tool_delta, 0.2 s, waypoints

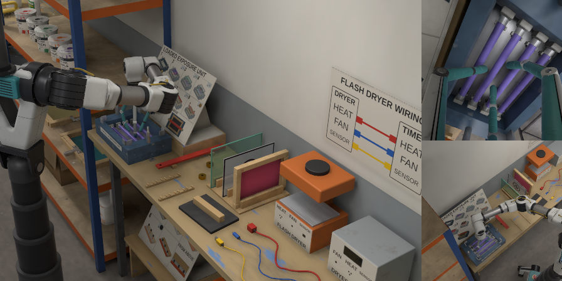R -294 1282 2273, 0 100 0, -83 0 -56, 47, tips 0 -16 197, 30 22 200, -30 21 200. Base. Camera 1331, 1 50 86, 100 -1 0

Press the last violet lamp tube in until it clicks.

R500496487505500498502t500500504i500500500m500500500 B500500500
